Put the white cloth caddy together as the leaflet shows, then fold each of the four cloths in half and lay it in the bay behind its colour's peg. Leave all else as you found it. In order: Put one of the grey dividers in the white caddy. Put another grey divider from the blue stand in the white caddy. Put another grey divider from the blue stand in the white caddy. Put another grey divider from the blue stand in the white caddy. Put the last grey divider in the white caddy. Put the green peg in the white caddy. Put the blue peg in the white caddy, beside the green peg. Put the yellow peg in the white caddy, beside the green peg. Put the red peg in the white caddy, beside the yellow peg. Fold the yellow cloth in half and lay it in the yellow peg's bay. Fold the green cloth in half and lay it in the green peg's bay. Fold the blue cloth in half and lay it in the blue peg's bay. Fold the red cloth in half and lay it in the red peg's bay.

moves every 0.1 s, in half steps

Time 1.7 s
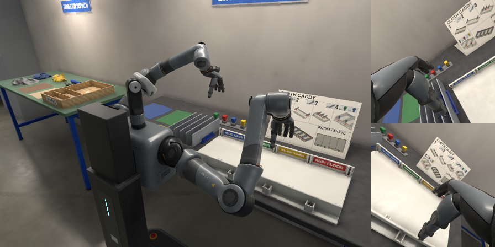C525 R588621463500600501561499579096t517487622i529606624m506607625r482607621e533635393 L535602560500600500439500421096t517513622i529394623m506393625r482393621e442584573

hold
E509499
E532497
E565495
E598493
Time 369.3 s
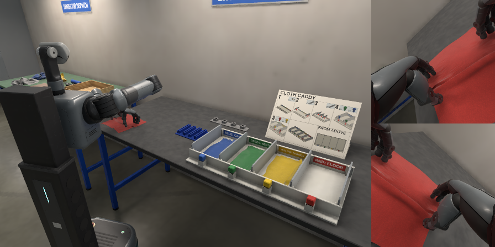C525 R398674631500600500569499572060t517510623i527585625m506586625r484586621e450590565 L363675662500600501431500428055t517487624i527416625m506414625r484413621e272638594

R504504505 L506502507
L503502503
R500502500 L501504502
R500502500
hold
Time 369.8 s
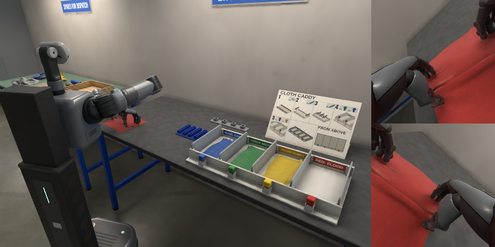C525 R399674631500600501569499572061t517508623i527586625m506586625r484586621e450591565 L363676663500600501431501428061t517492624i527414625m506414625r484414621e273638594

hold
R499502498
R499506498 L500504500
R500510500 L500510500
R500512500 L499514498
R500512500 L500512500
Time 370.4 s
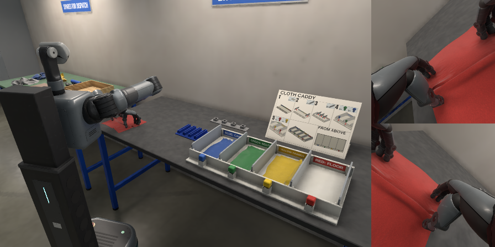C525 R399676631500600500569499572061t517508623i527586625m506586625r484586621e450592566 L363678663500600501431501428061t517492624i527414625m506414624r484414621e273639594

R500510500 L500510500
R500510500498500501500
hold
hold
Rt500499500
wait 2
R500508500t500505500i500495500m500495500r500495500 Lt500496500i500505500m500505500r500505500
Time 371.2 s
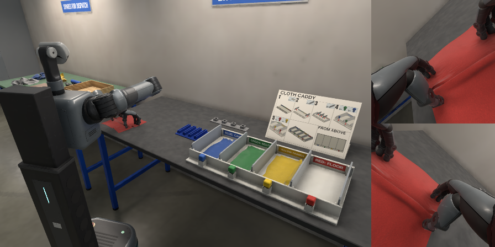C525 R399677631501600501569499572062t517508623i527585625m506586624r484586621e450592566 L363678663500600501431501428061t517492624i527414625m506414624r484414621e274639594

Rt500511500i499490500m500489500r501490500 L500510500498500501500t500490500i499511500m500511500r501510500
Rt500512500i499488500m500488500r501488500 Lt500489500i499512500m500512500r501511500
R499506498t500512500i499488500m500488500r501488500 L500510500498500501500t500489500i499512500m500501500r501512499
Rt500511500i499488500m500488500r501488500 Lt501502500i499512500m500496500r501513499
R502508499t500510500i500500499m500488500r501494500 L498510501t501497499i500503499m500503499r500504500
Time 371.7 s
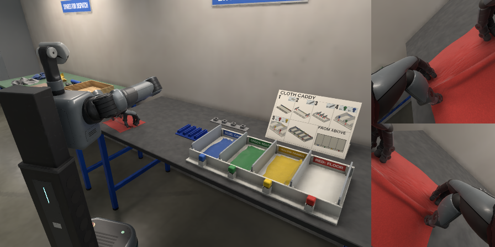C525 R399677631501600501569499572038t516519624i526576625m506572624r485570621e450592566 L364678663500600501431500428047t516486624i526426625m506419625r485430621e274639594

Rt500510500i500501499m500495500r500494500 Lt502483497i499510497m500510499
Rt501500500i500498500m500498500r500498500 Lt502469493i499516495m500514498r500498500
Rt501511497i499489499m500498499r500498500 Lt503465491i498519495m500512498r500501500
Rt502523493i498481497m500493498r500498500 Lt503473491i499515496m500512498r500505500
R502506499t504534487i498476494m500490496 Li499511498m500512498r501508500
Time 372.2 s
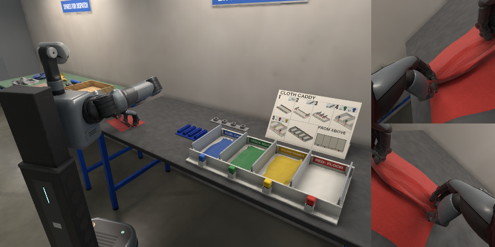C525 R399677632500600501569499572018t517533622i526571625m506564624r486564621e450592566 L364678664500600500431500428003t518458618i525443621m506433623r486432621e274639594

Ri498479494m500491497r500497500 L498506499t502487495i499512497m500510498r501508500
R497504497t502513495i499487496m500493498r500496500 L498506499t502486494i499513496m500508499r501507500
Rt501507498i499490497m500494499r500495500 L498508499t501488496i499512496r501506500
R500506500t500504499i499492498m500495499 Lt501493498i499510497m500503500r500505500
R500506500500500500500t500500501i499494499m500496500r500496499 Lt500498500i499508499m500501501r500504500
